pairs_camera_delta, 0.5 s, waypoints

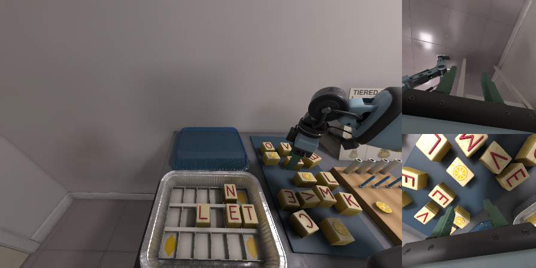R 312 88 461, 0 78 62, -58 51 -64, 61. L -415 196 230, 0 78 63, 1 -63 78, 50. Base. Head -10 38. Camera 455, 0 -78 -62

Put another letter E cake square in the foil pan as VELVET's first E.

R: position x=+136 y=-23 z=+50 rotation rx=-0.1 ry=+24.9 rz=+19.7 | L: position x=+0 y=+0 z=+0
